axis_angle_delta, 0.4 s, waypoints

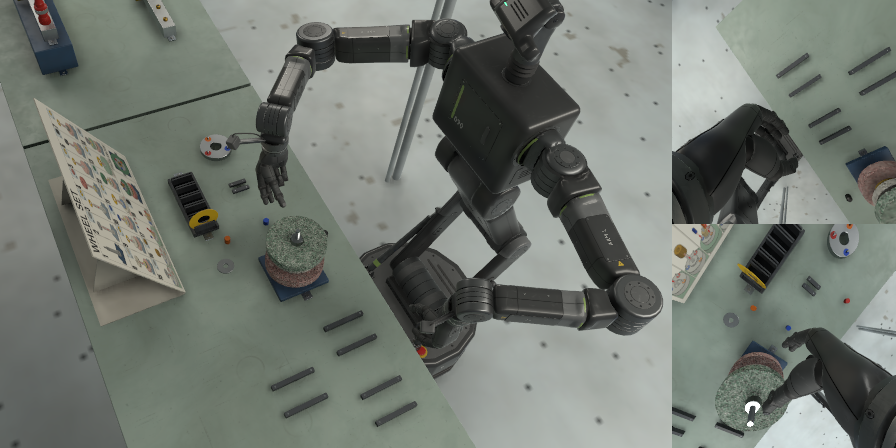R 533 -109 1037, 4 72 -69, 0 -69 -72, 93, tips 15 -8 124, 23 98 126, 6 101 125, -10 40 67, -21 39 60. L 392 319 1047, 8 -75 -66, 1 -66 75, 40, tips 15 -19 124, 21 -74 125, 4 -75 125, -12 -75 122, -28 -77 109. Base. Camera 965 696 2294, -35 -45 -82, -87 48 11

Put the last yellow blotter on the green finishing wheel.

right position: 3.5 -3.0 -0.8; rotation: -0.85 -0.48 -0.21 14.8; gripper: 6.3; thumb: 0.0 1.3 0.1; index: 0.1 -1.8 0.0; middle: 0.0 -1.9 0.0; ring: 0.0 0.0 0.0; little: 0.0 0.0 0.0
left position: 0.0 0.0 0.0; gripper: 4.0; thumb: 0.0 0.0 0.0; index: 0.0 0.1 0.0; middle: 0.0 0.0 0.0; ring: 0.0 0.0 0.0; little: 0.0 0.0 0.0
base: 0.0 0.0 0.0
